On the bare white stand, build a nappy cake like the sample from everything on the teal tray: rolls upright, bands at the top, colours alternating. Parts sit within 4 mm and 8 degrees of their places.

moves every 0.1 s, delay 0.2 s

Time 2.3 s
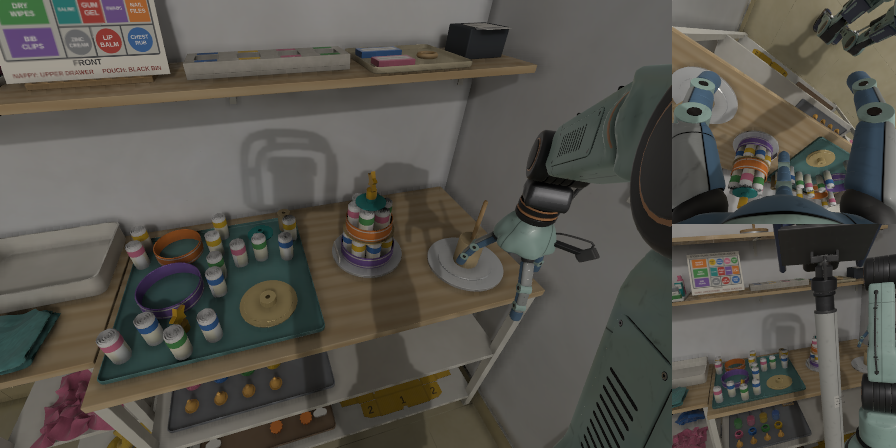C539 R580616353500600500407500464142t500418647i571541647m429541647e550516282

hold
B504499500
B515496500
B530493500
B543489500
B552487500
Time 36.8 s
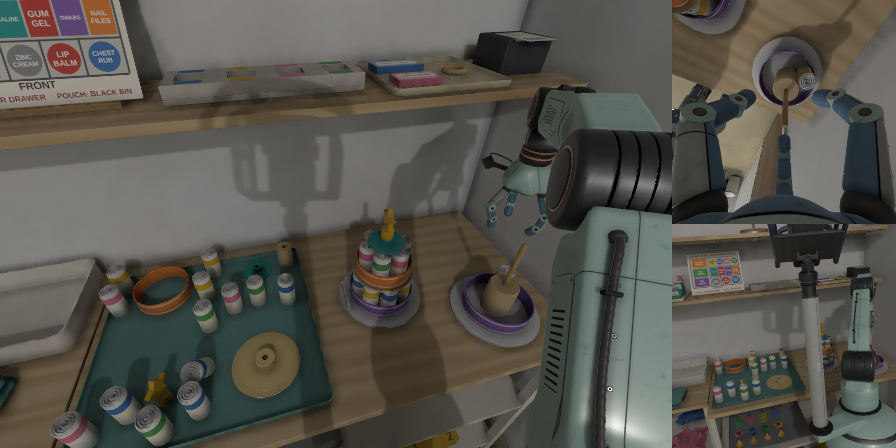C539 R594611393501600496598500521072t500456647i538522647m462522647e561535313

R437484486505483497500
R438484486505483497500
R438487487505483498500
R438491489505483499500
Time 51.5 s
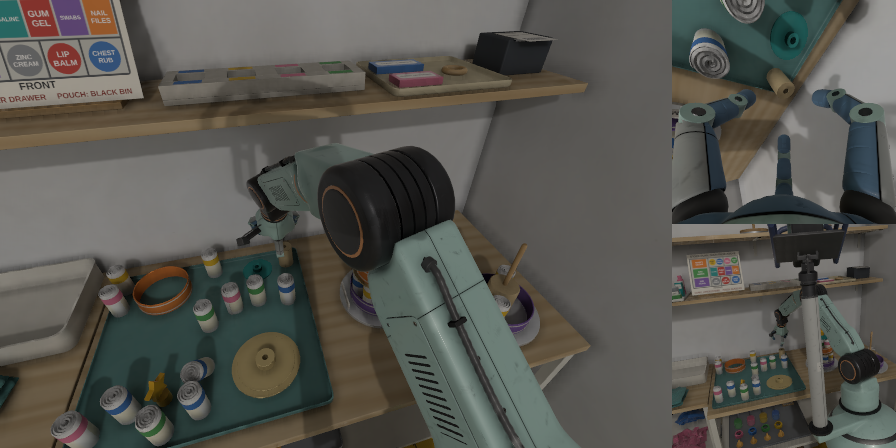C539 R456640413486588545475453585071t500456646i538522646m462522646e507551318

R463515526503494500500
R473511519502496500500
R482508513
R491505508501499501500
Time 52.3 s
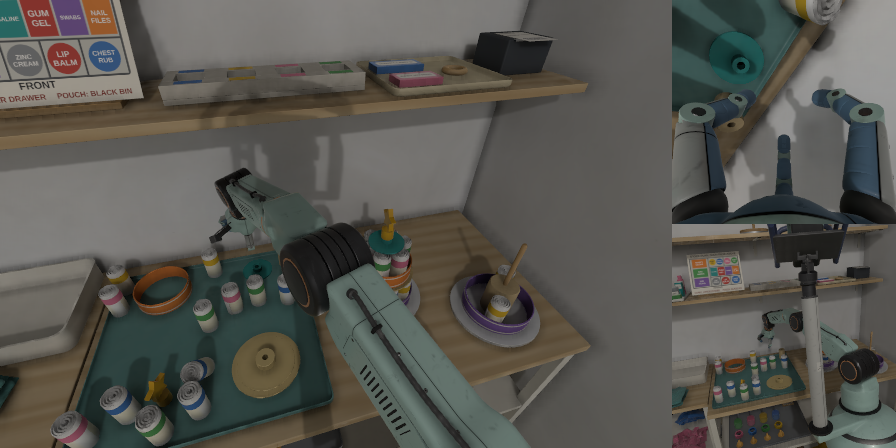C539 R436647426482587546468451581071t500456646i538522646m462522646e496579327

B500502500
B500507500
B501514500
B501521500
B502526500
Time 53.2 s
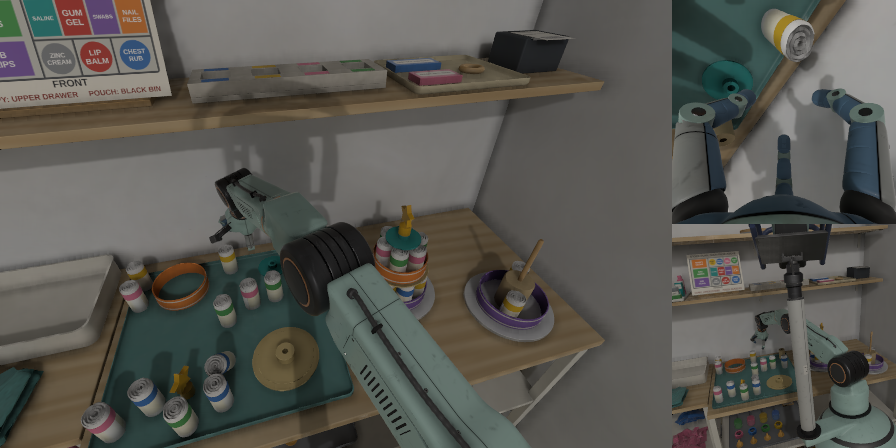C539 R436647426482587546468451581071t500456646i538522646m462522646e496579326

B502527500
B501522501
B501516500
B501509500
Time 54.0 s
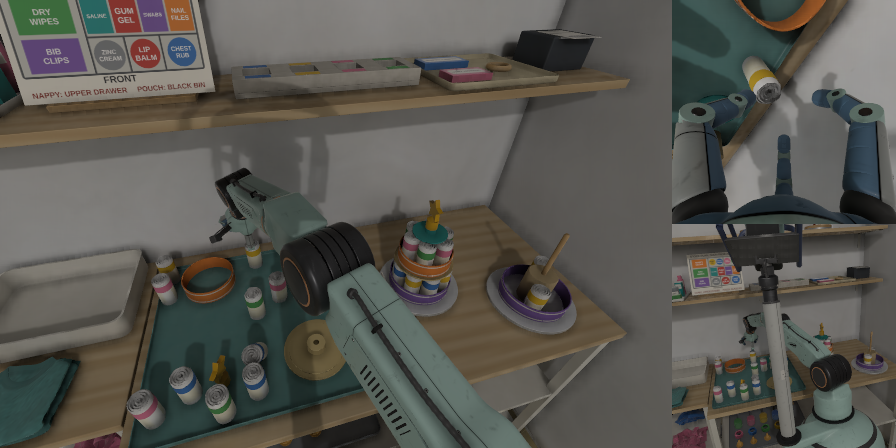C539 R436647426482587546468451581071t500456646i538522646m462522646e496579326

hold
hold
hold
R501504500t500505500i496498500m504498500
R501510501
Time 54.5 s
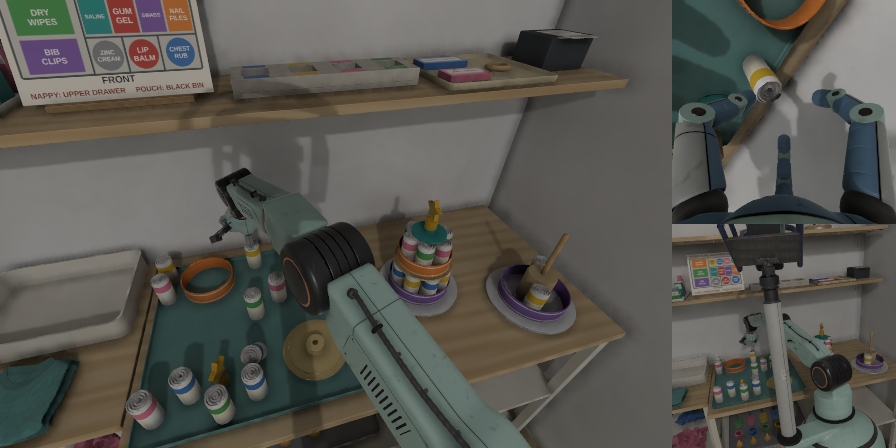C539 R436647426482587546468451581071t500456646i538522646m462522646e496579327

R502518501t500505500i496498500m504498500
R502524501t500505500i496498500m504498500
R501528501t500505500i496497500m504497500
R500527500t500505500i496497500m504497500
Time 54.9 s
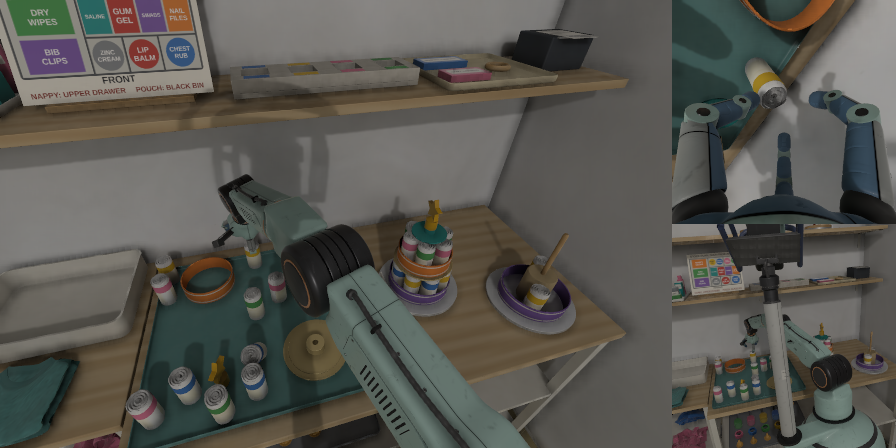C539 R437654426482587546468451581061t500462646i534520646m467520646e496582327

R500520500t500505500i496498500m504498500
R500513500t500504500i496498500m504498500
R500506500t500504500i496498500m504498500
Rt500504500i496498500m504498500
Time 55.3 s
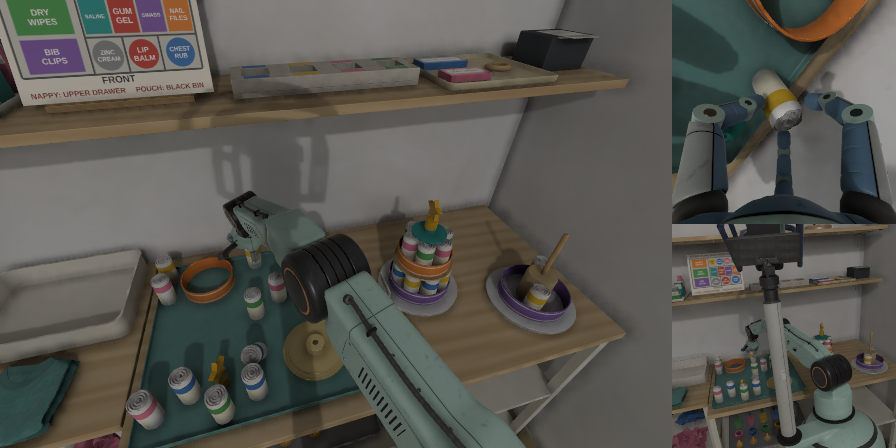C539 R437663427482587546468451581049t500469646i529517646m471517646e496586328

Rt500504500i496498500m504498500
Rt500502500i501500500m499500500
Rt500503499i495497498m505497498
R500499500t500506497i490494496m510494496
R500496500t500509496i487492495m513492495
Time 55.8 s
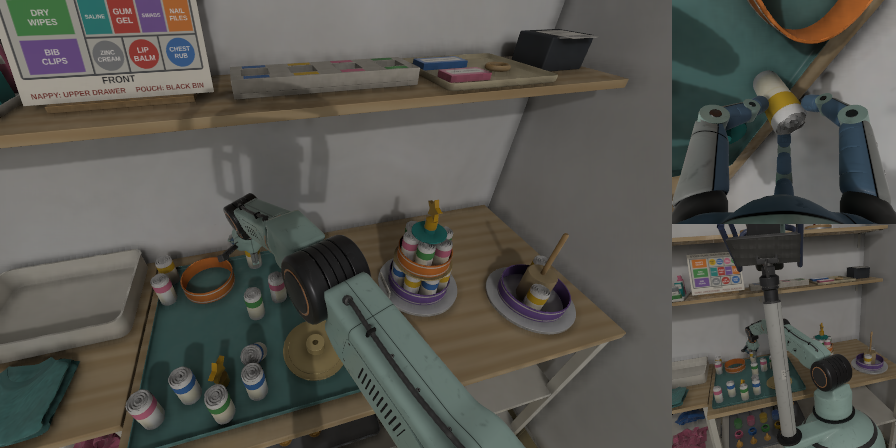C539 R437664426482587546468451581045t500472647i527516647m473516647e496587328

R500491500t500509497
R503485501500502500500i488494496m512494496
R508480502500504500500
R518476503500508500500i488495496
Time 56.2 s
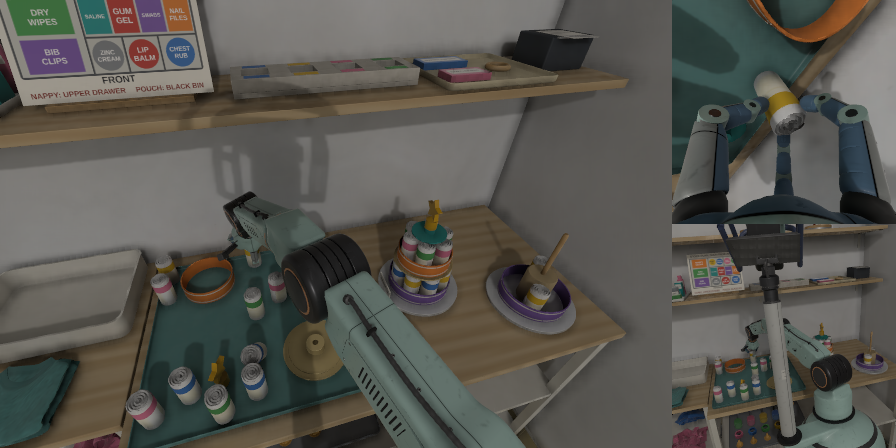C539 R437661426482587546468451581041t500472646i526514646m474514646e496584328

R528475504500513500500
R539476507500518500500
R548480509500522500500
R555483510500525500500
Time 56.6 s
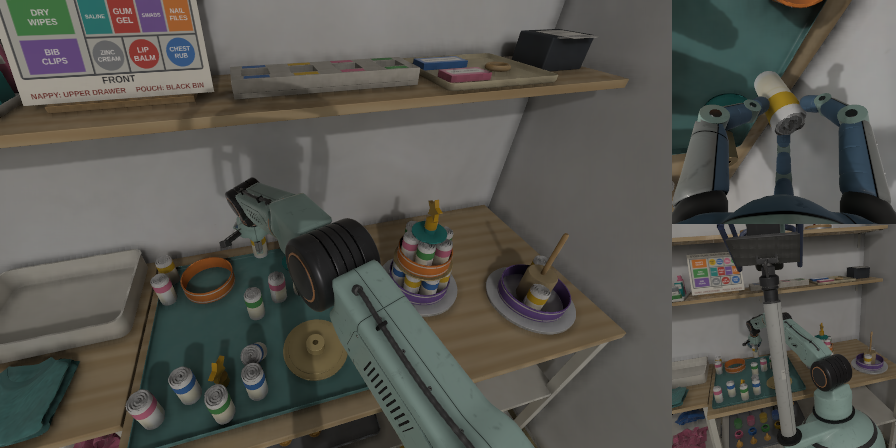C539 R447651428489587549481450585041t500473646i526514646m474514646e500574327

R559485510500527499500
R560487511500525499500
R562489511500524500500
R562492510500521500500
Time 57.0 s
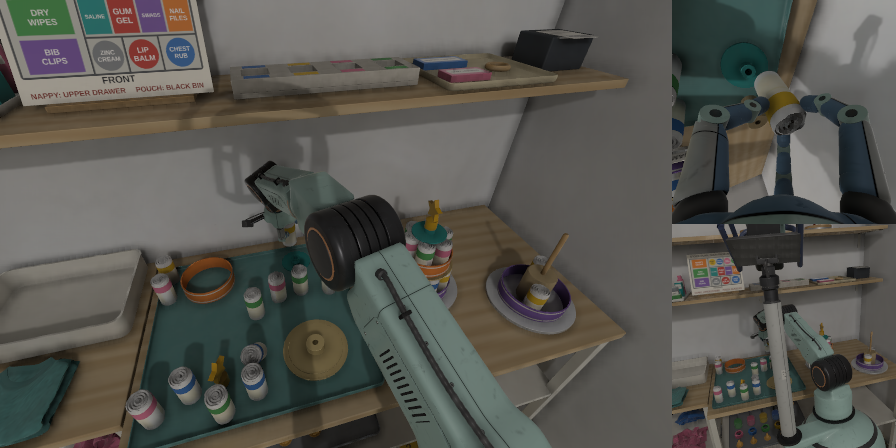C539 R472644432508587549513450586041t500473646i526514646m474514646e508566328

R561494509500519499500
R562497509500517499500
R563497509500516500500
R563498508500515500500
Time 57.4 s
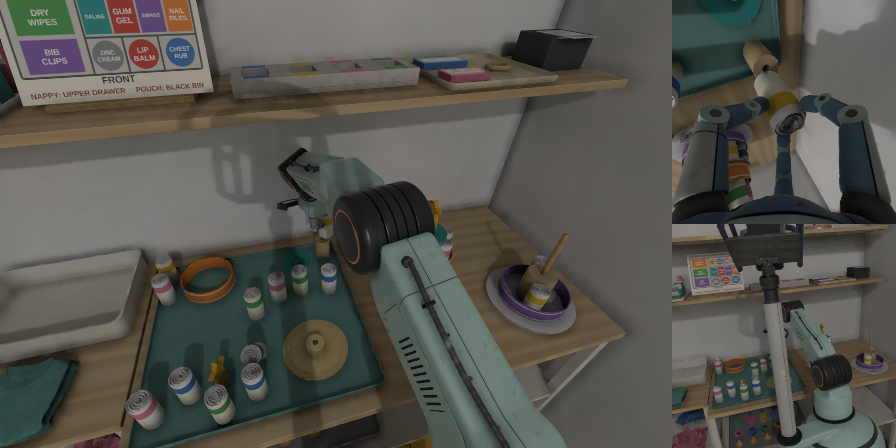C539 R499640436523587545539450577041t500473646i526514646m474514646e517564331

R563498508500514499500
R562498508500514499500
R563498509500514500500
R563499509500515500500m512495496
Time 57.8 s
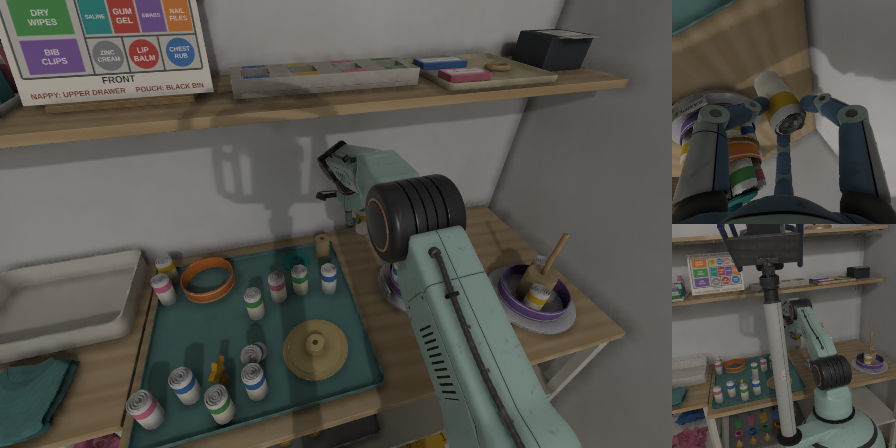C539 R527639440532587539555450567041t500473646i526514646m474514646e528564334

R564499508500515499500
R563498507500514499500
R561499505500515500500
R559501498500517500500
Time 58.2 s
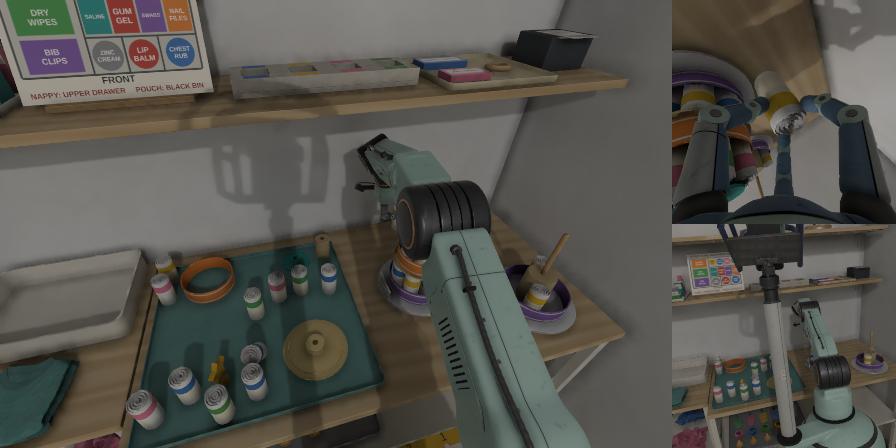C539 R555639443540587531568450554041t500473646i526514646m475514646e539570339

R557502490500520499500
R553502481500523499500
R550504472500525500500
R547506464500527500500
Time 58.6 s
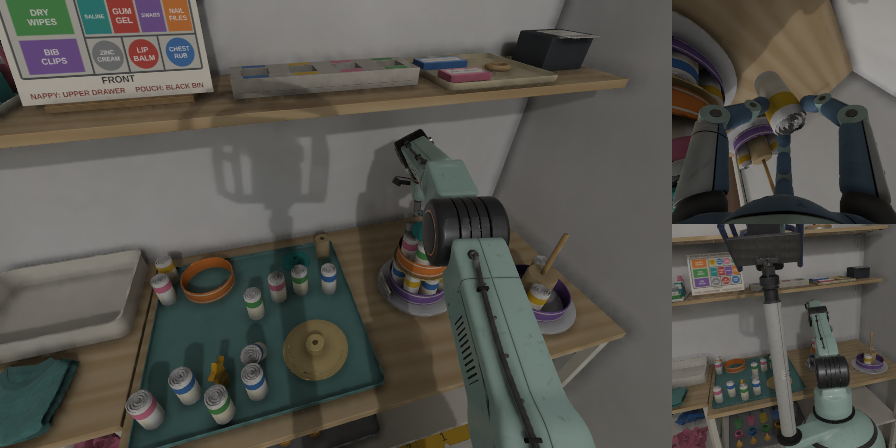C539 R581639440546587518580450533041t500473646i526514646m475515646e549578342

R545507459500529499500
R544507457500530499500
R545507457500530500500
R541509461500527500500
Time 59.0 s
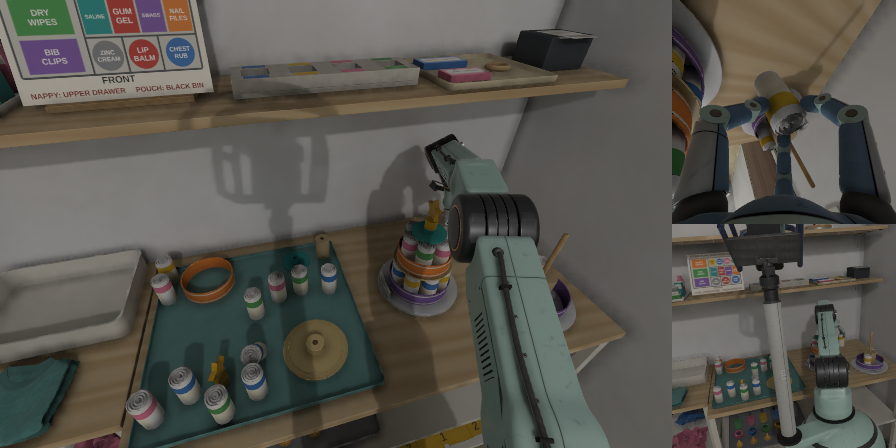C539 R601642423550587498587450497041t500473646i526514646m475515646e558572339

R535511466499523500500
R526510474499518500500
R519509482500513500500
R511507489500508500500i487496496m513495496
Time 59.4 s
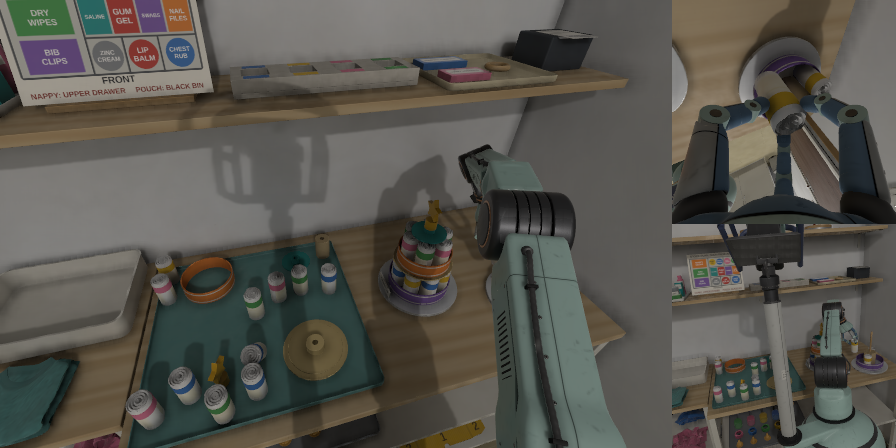C539 R618646406546587480579450465041t500473646i526514646m475515646e567572338

R505506495
R501503499
hold
hold
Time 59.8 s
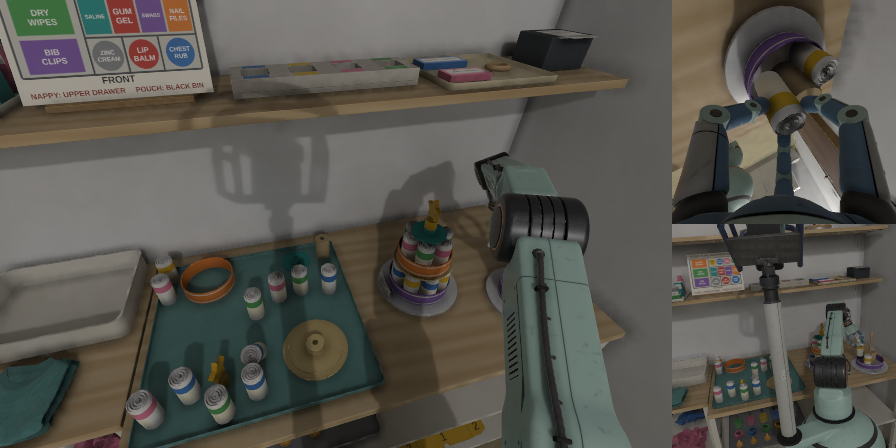C539 R622649402543587475575450457041t500473646i525515646m474515646e569573338

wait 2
R501501500500501501500
R502503499500501502500
R503506498501500502500
R503507499501500502500
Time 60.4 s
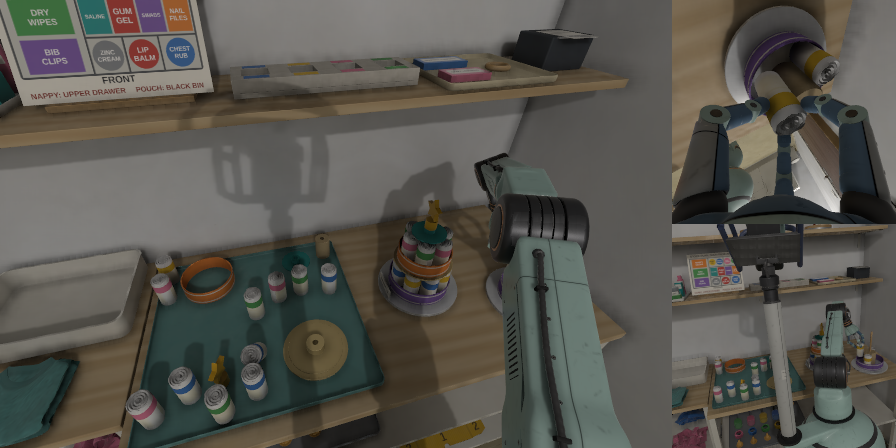C539 R622649402542587475576451457041t500473646i525515646m474515646e570573338

R502508499501500502500
R501509500
R501511500
R500514500
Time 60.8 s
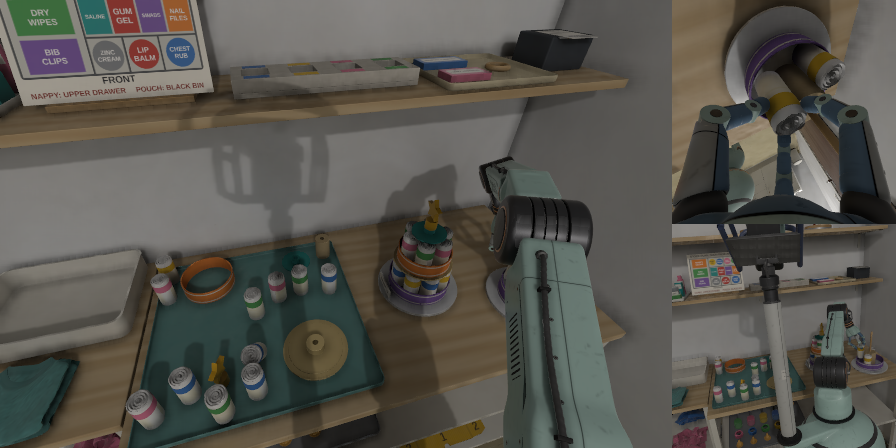C539 R623652402540589476577454456041t500473646i525515646m474515646e571574338

R500514500
R500514500
R500511500
R499508500
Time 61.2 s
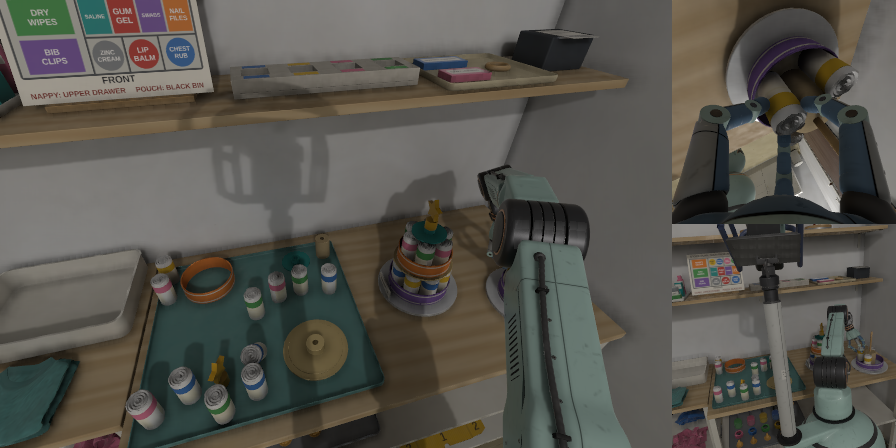C539 R623658402540589476577454456041t500473646i525515646m474515646e571577338

hold
hold
hold
Rt500506498i491496497m510496497
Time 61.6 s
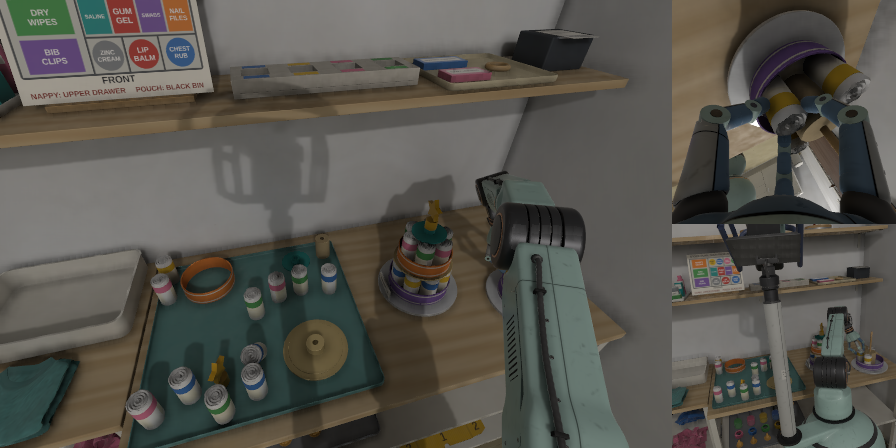C539 R623661402540589476577454456041t500474646i525516646m474515646e571578339

Rt500502499i497498499m504499499
Rt500499500i501500500m499500500
Rt500497500i502502500m497501500
Rt500495500i504503500m496502500
Rt500484500i513507500m487507500
Ri510505500m490506500
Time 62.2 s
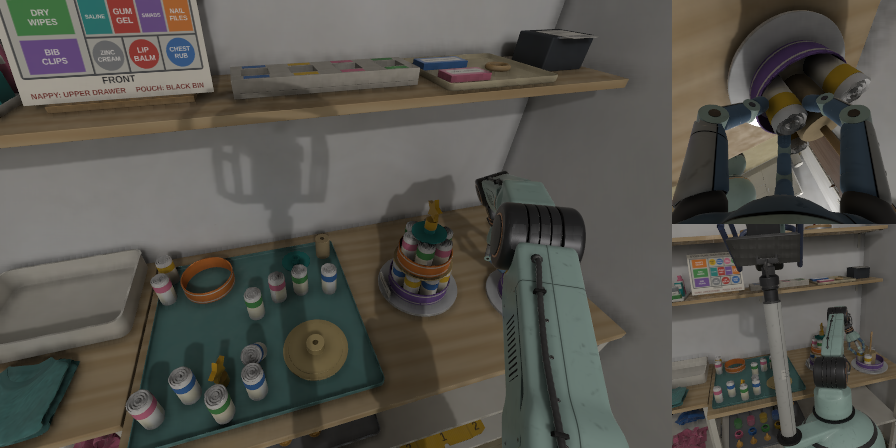C539 R623661402540589476577454456048t500470646i528517646m472517646e571578339

Rm493504500
Rt500497500m498501500
hold
hold
R500496500
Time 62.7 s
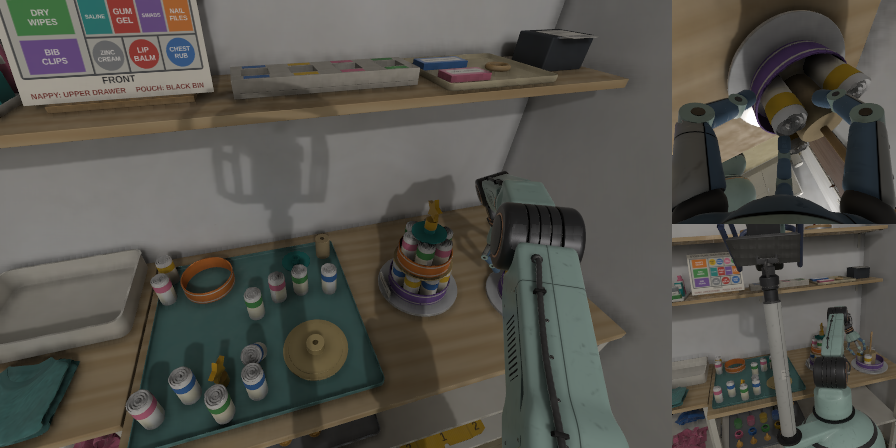C539 R623661402540589476577454456072t500456646i538522646m462522646e571578339

R500490500
R500481500
R500472500
R499464501500499500500
R497459503499497500500
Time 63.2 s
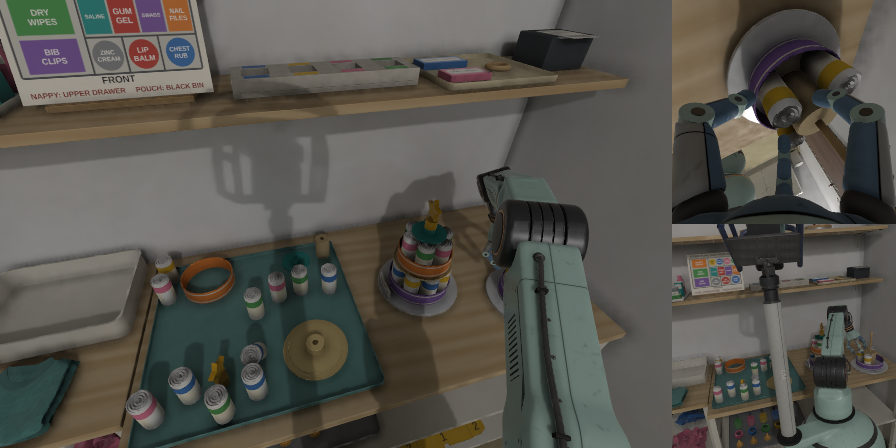C539 R623655402540589476577454456072t500456646i538522646m462522646e571574338

R492461509499493500500
R485468515499487501500
R477476523499480501500
R470485530498474501500
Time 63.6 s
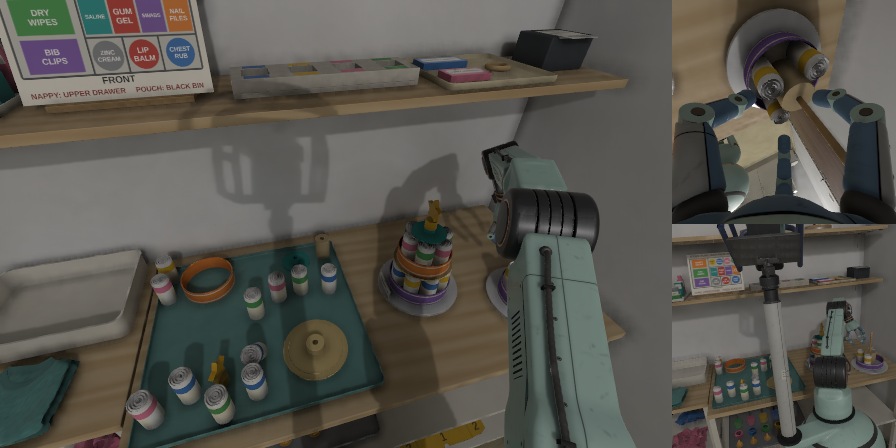C539 R620638405541589479580454463072t500456646i538522646m462522646e568568336

R464492537498468501500
R459497541497464501500
R458499541497463500500
R459499542498463500500
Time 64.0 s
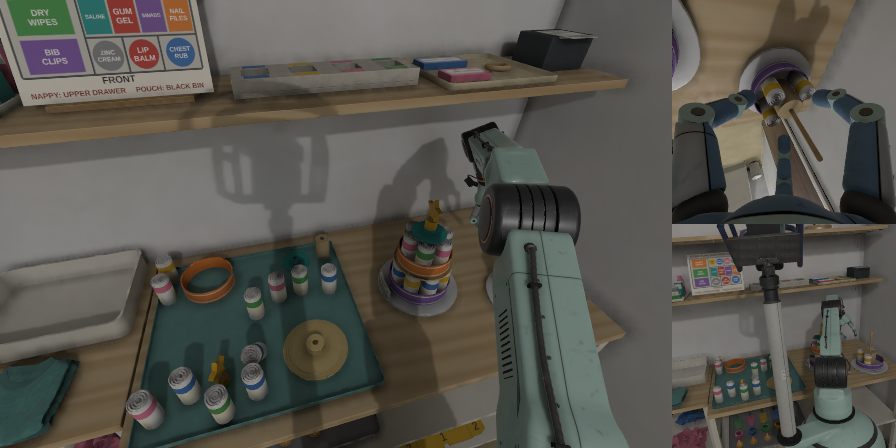C539 R607632419545589495589455501072t500456646i538522646m462522646e560569338

R459498541498464500500
R458499540497464500500
R456500534498465499500
R454501526498467499500
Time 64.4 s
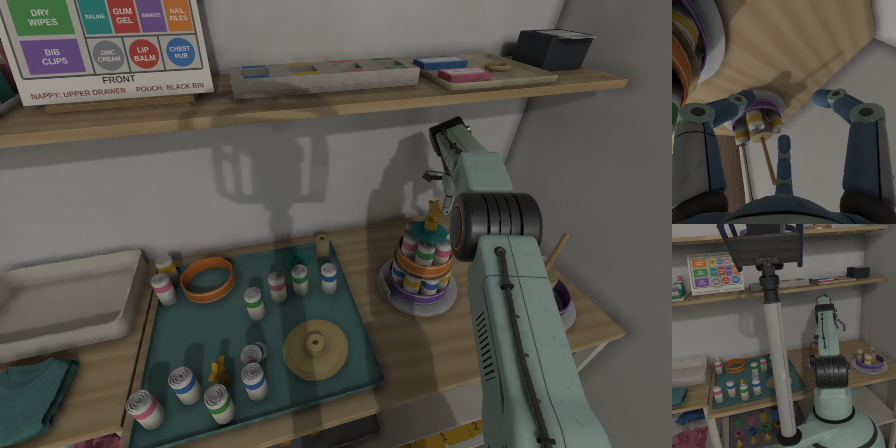C539 R589632438542589515575456549072t500456646i538522646m462522646e553579342

R450501515498469499500
R446504505499472499500
R442503495499475499500
R440504487499476499500
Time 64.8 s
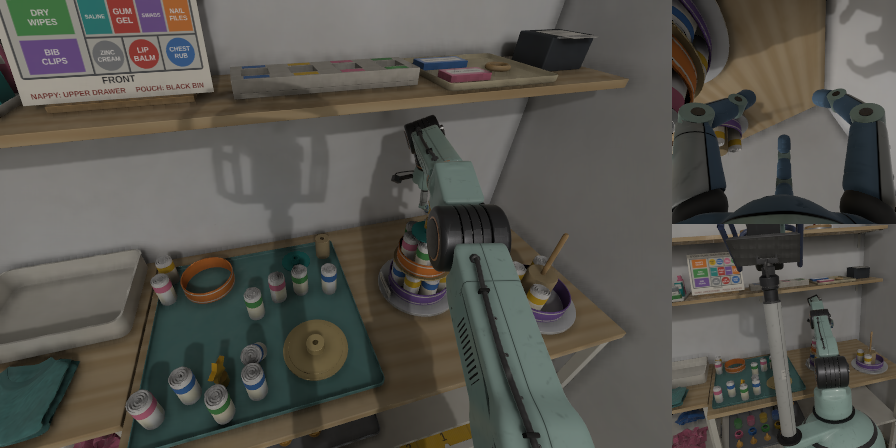C539 R567633447532590531542458580072t500456646i538522646m462522646e545574340

R438505484499476499500
R439505484499478499500
R438506484499478499500
R438506484499477499500
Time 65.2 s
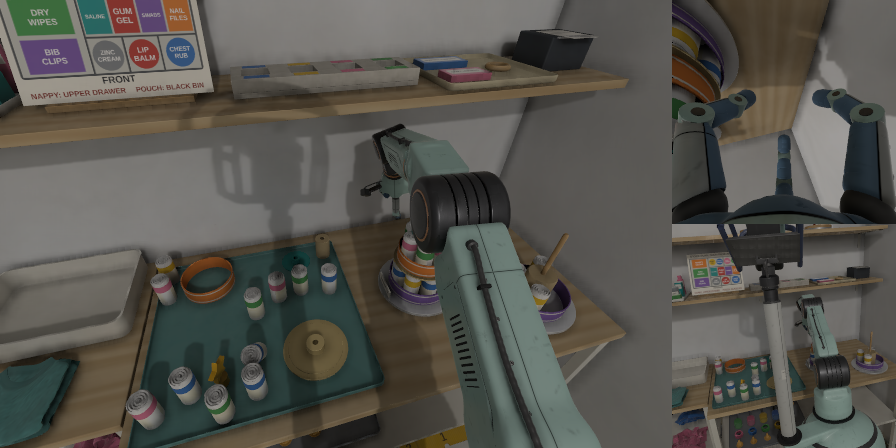C539 R541635443522589539510458590072t500456646i538522646m462522646e535559333

R439506484499477499500
R438506485499478499500
R438507487499478499500
R438508489500478499500
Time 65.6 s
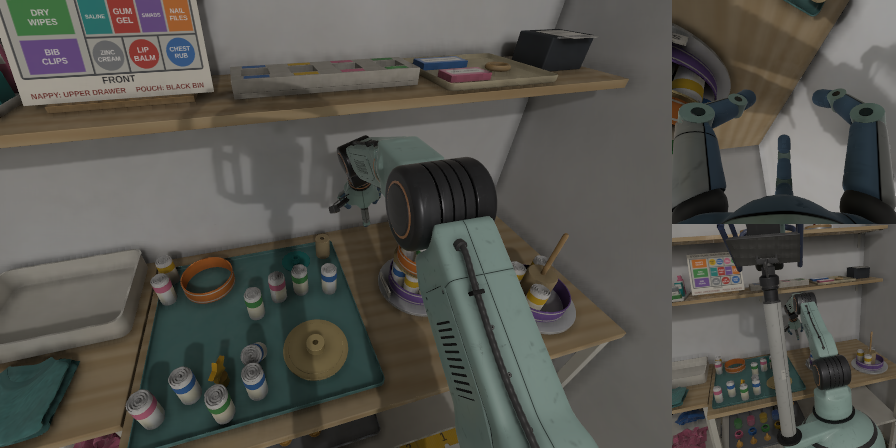C539 R513637436509589544478459589072t500456646i538522646m462522646e526554328

R438508491500478499500
R437508493500478499500
R437508494500478499500
R438509495501478499500
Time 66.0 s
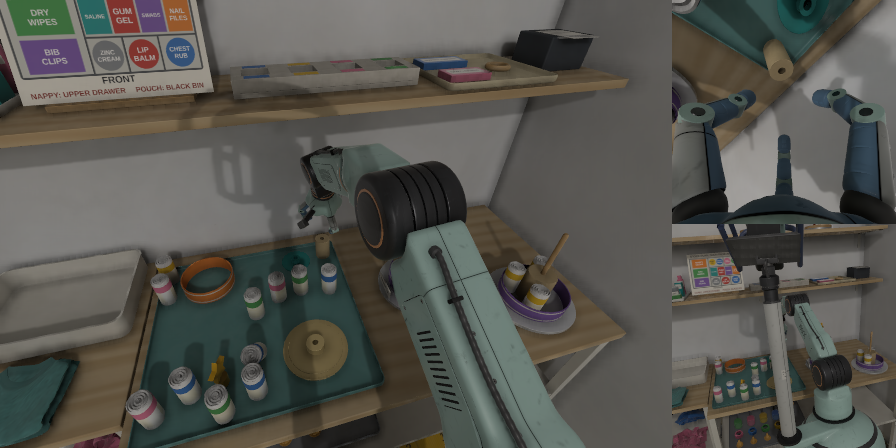C539 R486640432497590544449460576072t500456646i538522646m462522646e516558327

R441510495501479499500
R447510495501482499500
R456510496500485500500
R466510498500488500500
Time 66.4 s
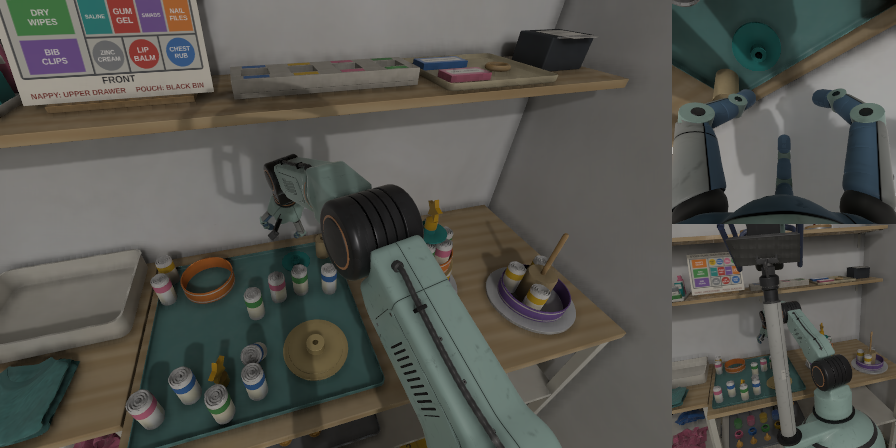C539 R459644429485590542427461556072t500456646i538522646m462522646e506569329

R479509499501492500500
R488507499501496500500
hold
R499501500500499501500
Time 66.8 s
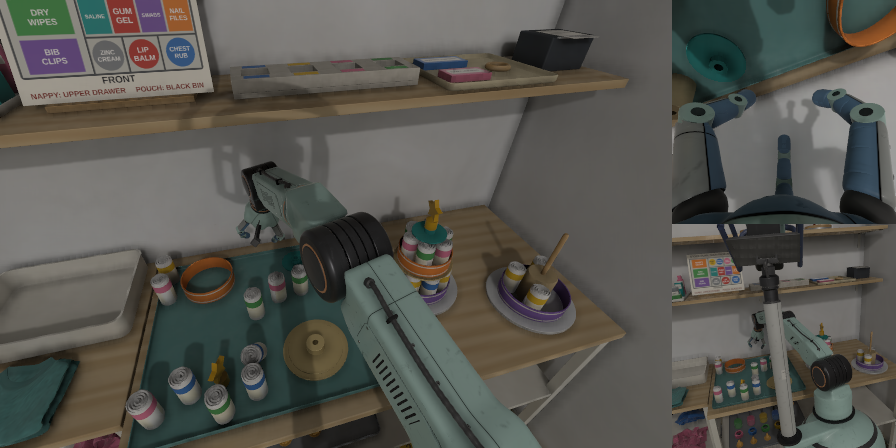C539 R446649428480589540419462544072t500456646i538522646m462522646e502578330

hold
hold
hold
B500502500
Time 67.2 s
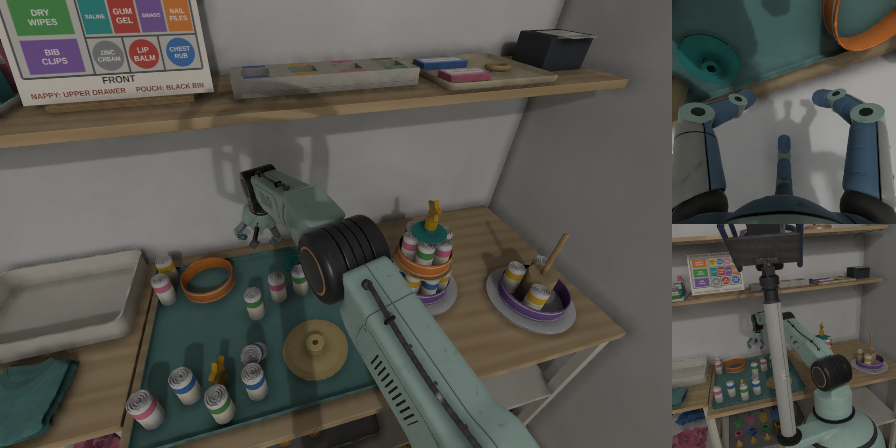C539 R445649428478589540419461543072t500456646i538522646m462522646e502578330

B501506500
B501511500
B502515500
B503519500
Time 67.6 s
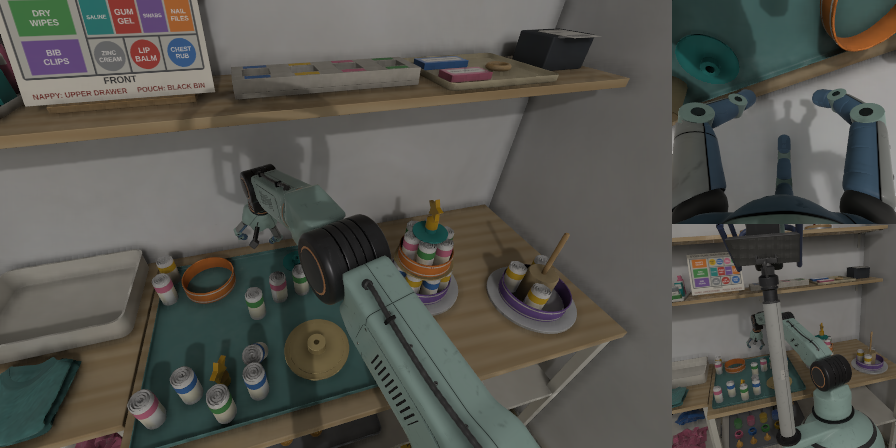C539 R445649428478589540419461543072t500456646i538522646m462522646e502578330

B503523500
B503527500
B503530500
B504532500
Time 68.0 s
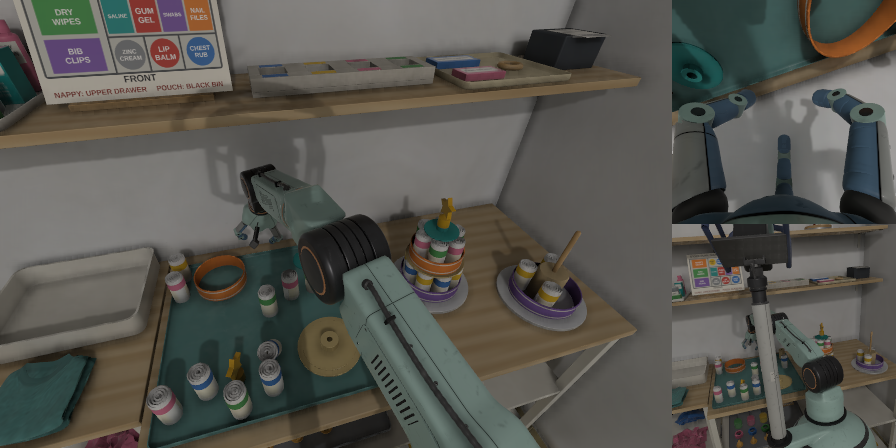C539 R445649428478589540419461543072t500456646i538522646m462522646e502578330

B505534500
B505536500
B504537500
B504538500
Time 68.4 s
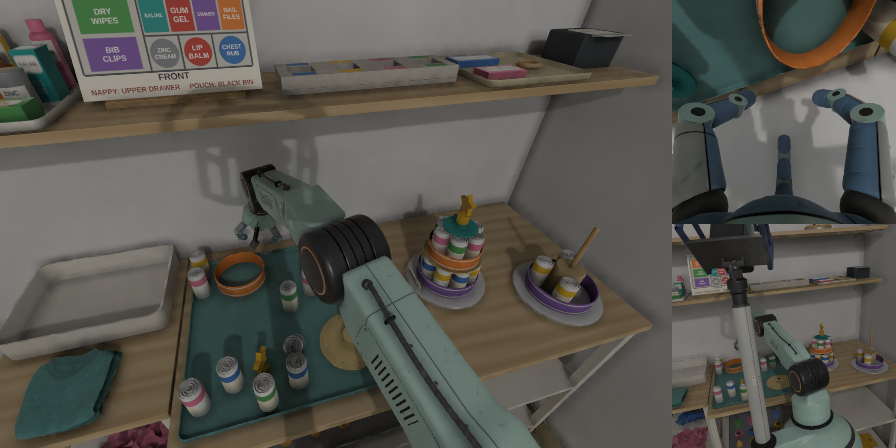C539 R445649428478589540419461543072t500456646i538522646m462522646e502578330

B505538500
B505537499
B505536499
B504535500
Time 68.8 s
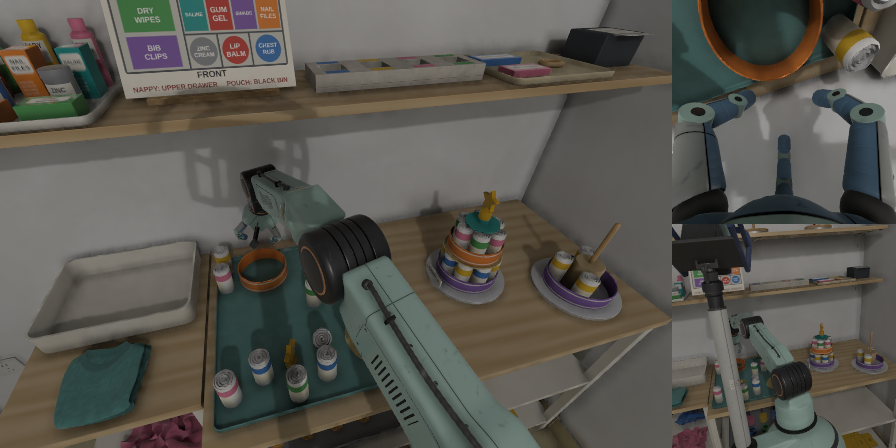C539 R445649428478589540419461543072t500456646i538522646m462522646e502578330

B504533500
B504530500
B503527500
B503524500
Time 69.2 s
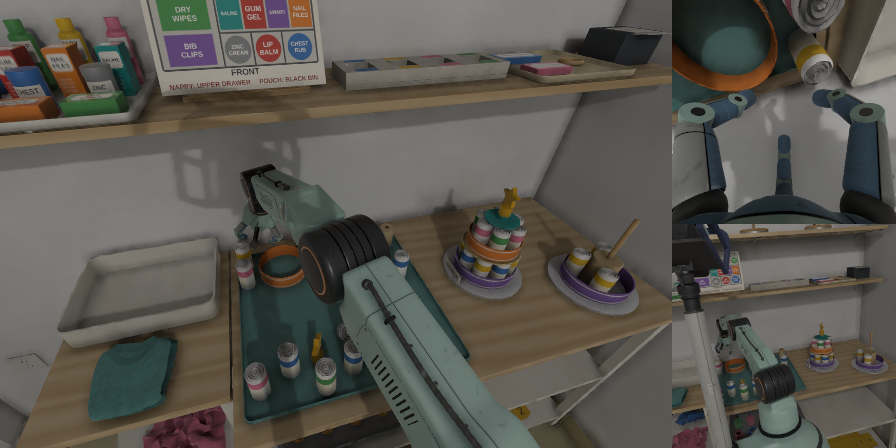C539 R445649429478589540419461543072t500456646i538522646m462522646e502578330

B502520500
B502516500
B502512500
B501508500
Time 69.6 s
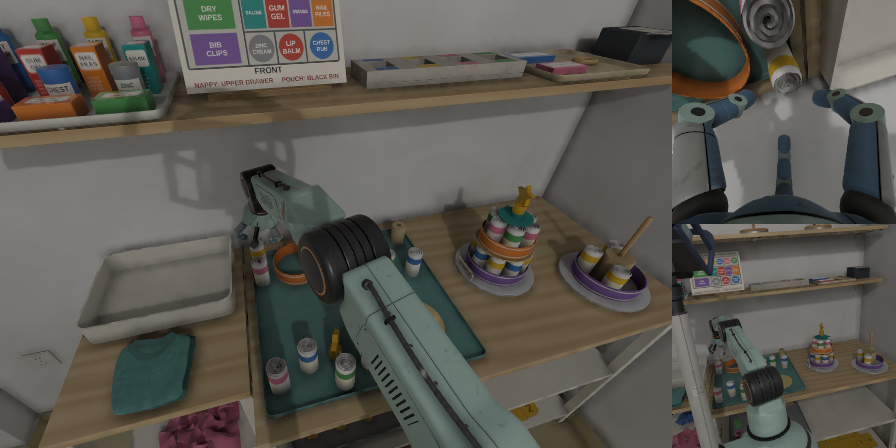C539 R445649428478589540419461543072t500456646i538522646m462522646e502578330

hold
hold
hold
hold
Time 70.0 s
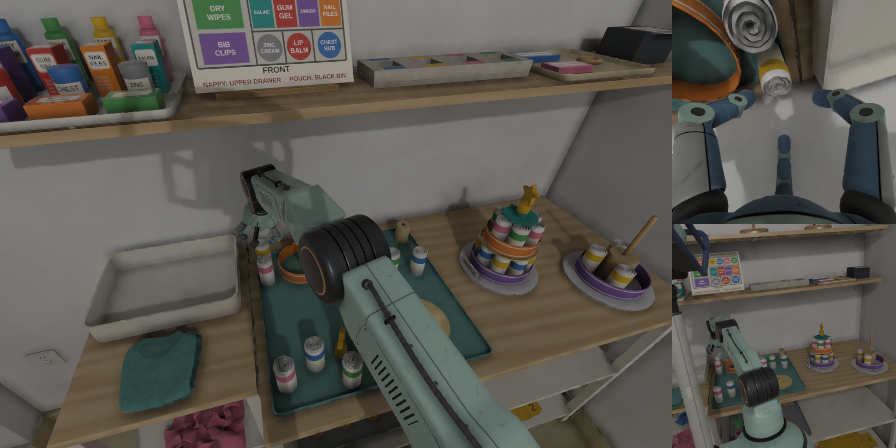C539 R445649428478589540419461543072t500456646i538522646m462522646e502578330

hold
hold
hold
R500504500t500504500i496498500m504498500
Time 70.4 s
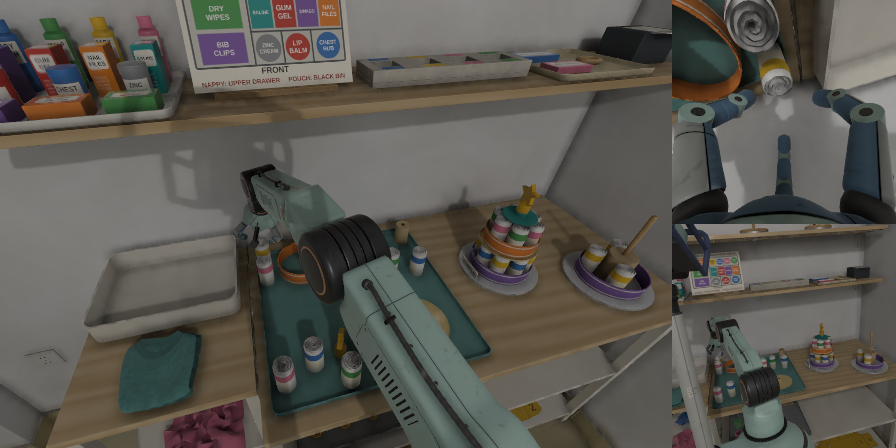C539 R445649428478589540419461543072t500456646i538522646m462522646e502578330

R499510500m504497500
R499518499t500504500i496498500m504497500
R499523499t500504500i496498500m504497500
R500526500t500504500i496497500m504498500
R500526500t500504500m504498500
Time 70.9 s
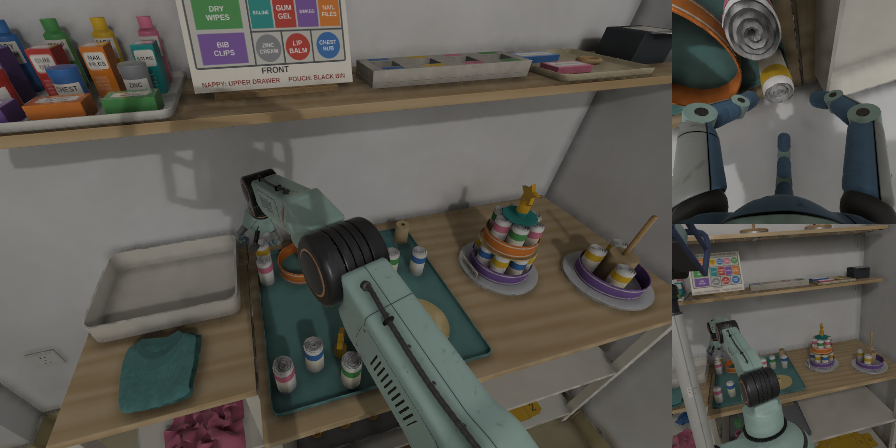C539 R445654428478589540419461543063t500460646i534520646m466519646e501581330

R500520500t500504500i496498500m504498500
R500512500t500504500i496498500m504498500
R500506500t500504500i496498500m504498500
Rt500504500i496498500m504498500
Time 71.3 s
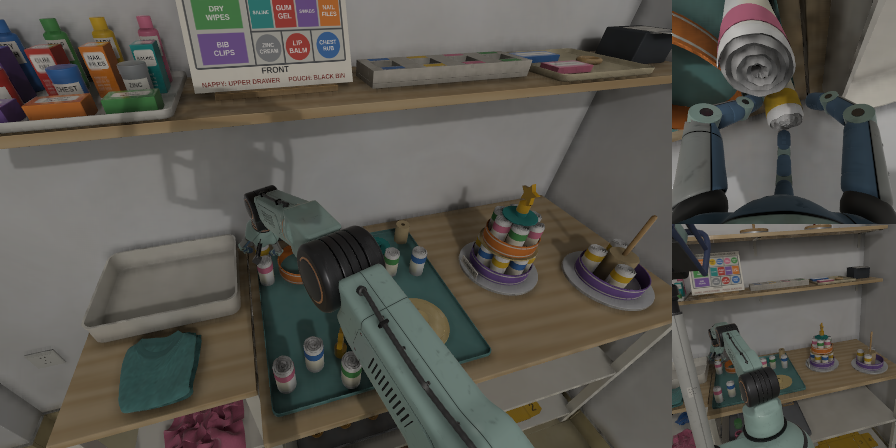C539 R445664428478589540419461543053t500465646i530518646m471517646e501585331

Rt500504500i497498500m504498500
Rt500504500i497498500m504498500
Rt500501500i499499500m502499500
Rt500504499i494496498m506496498
